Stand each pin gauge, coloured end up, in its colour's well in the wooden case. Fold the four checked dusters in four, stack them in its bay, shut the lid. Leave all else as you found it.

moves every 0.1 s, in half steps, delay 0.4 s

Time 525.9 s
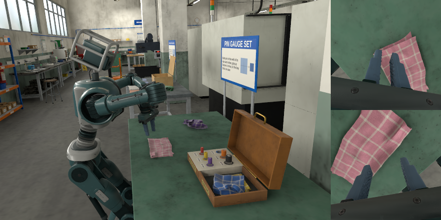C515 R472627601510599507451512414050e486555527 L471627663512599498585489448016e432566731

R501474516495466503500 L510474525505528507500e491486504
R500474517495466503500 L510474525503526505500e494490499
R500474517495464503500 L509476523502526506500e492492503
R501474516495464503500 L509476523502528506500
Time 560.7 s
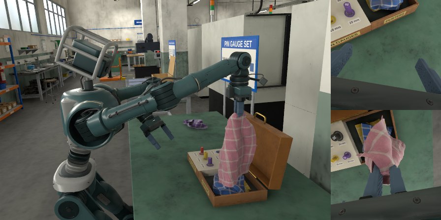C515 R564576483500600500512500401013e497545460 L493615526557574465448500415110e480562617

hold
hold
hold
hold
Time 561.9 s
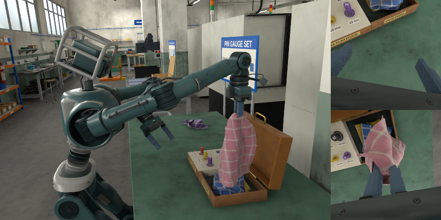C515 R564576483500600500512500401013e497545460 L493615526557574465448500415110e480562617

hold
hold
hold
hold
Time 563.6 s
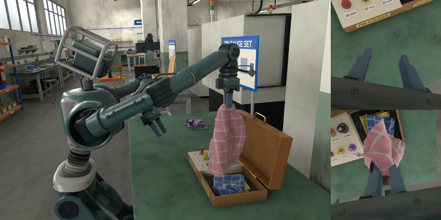C515 R554568490500600500508500400013e493539455 L488612555548585477457500410040e461559644

R471488539500504503500e489476512 L489496564505494511500
R469494561500504500500 L488496552504498509500
R472500571500504500500 L487498548503500508500
R472502571500506500500 L486498546502500506500
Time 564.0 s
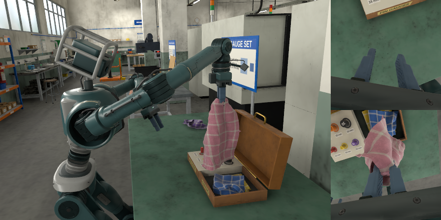C515 R549563493500600500506500400013e491535455 L486611571541589483462500407036e447560656

R470502572 L486498546502500506500
R470500572501504502500 L484498548502500506500
R472500571501506502500 L486498546503500505500
R470500572 L486498546505500507500
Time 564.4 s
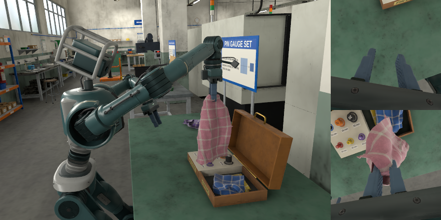C515 R543562506500600500502500400013e491533460 L483610583536592486464500407036e435562661

R470500572500504500500 L486498546503498508500
R472500571500504500500 L486498546502498506500
R472500571500506500500e491488550 L486498546502500506500
R470500572 L488496545503500508500
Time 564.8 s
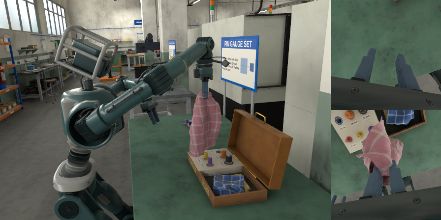C515 R537562521500600500498500400013e492532469 L480610593532594488463500407036e424565665

R470500572500504500500 L486496546503500508500
R473500566502504499500 L488498542502500506500
R483502541502504499500 L492500527
L497500510501500502500
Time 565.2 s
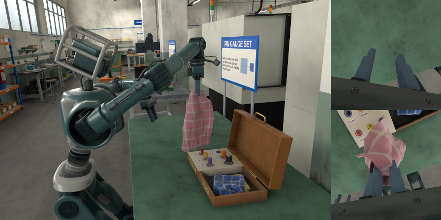C515 R531562537500600500495500400013e490530480 L478609603528595489464500407036e415568667

hold
hold
L500500500
B500502500
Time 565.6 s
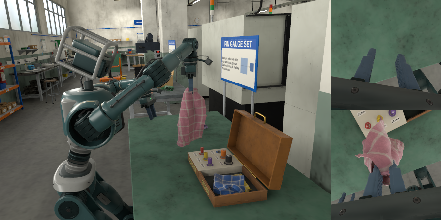C515 R526562548500600500492500400013e490529487 L476609610525596490464500407036e409569667

B500505500
B500508500
R498498501498500501500 B500512500
R500498500 B500516499
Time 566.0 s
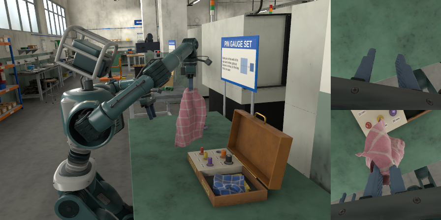C515 R527562548500600501492501400013e490529487 L476609610524597491464500407036e410569667

B499520499
B499523499
B500526499
B500528499
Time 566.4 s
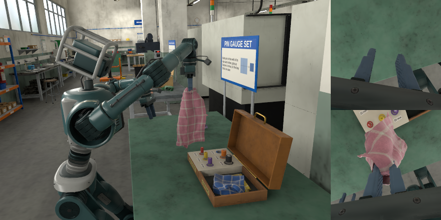C515 R526562551500600500492500400013e489529492 L475609614524597491464500407036e409569672

B499531499
B499533499
R498500501 B500535499
B500537499
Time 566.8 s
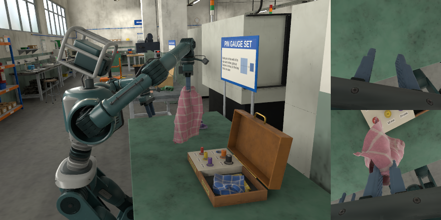C515 R524562561500600500492500400013e487529502 L473609623524597491463500407036e408569682

B499539499
B499539498
B499539498
B499540498
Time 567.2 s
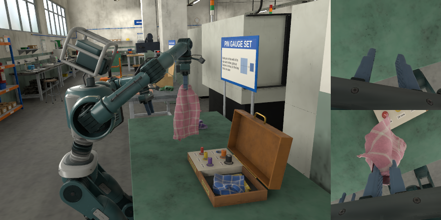C515 R522562575500600500492500400013e484529516 L471609637524597491463500407036e406569697

B499540499
B500539499
B500538499
B500537499
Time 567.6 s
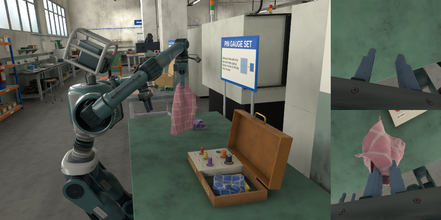C515 R519562591500600500491500400013e481529532 L469609653524597490463500407036e403569713

B499535499
B499532499
B499530499
B500528499
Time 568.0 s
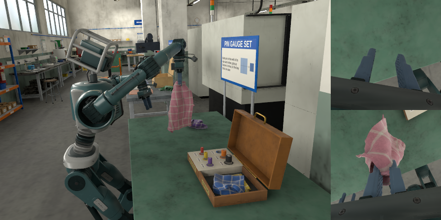C515 R516562607500600500491500400013e478529548 L466609669524597490462500407036e401569730

B500525499
B500522499
B499518499
B499515499
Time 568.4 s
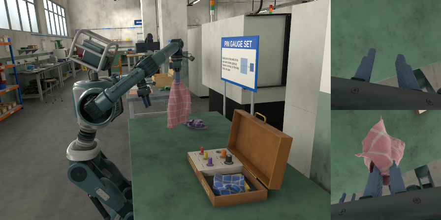C515 R514562621500600500491500400013e476529561 L464609684524597490462500407036e399569742

B500511500
B500508500
hold
hold
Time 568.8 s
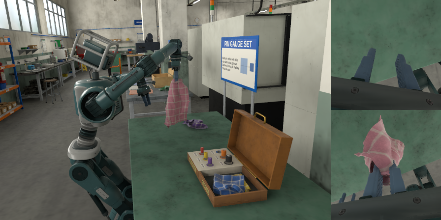C515 R513562629500600500490500400013e474529569 L463609692524597490462500408036e398569750

hold
hold
hold
hold
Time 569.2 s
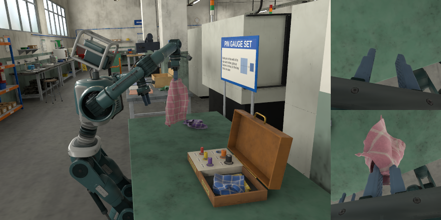C515 R512562631500600500490500400013e474529571 L463609694524597490462500408036e398569752

hold
hold
hold
hold
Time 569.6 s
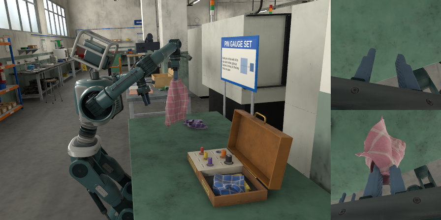C515 R512562631500600500490500400013e474529571 L463609694524597490462500408036e398569752

hold
hold
hold
hold
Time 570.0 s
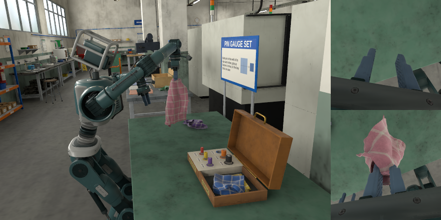C515 R512562631500600500490500400013e474529571 L463609694524597490462500408036e398569752

hold
hold
hold
hold
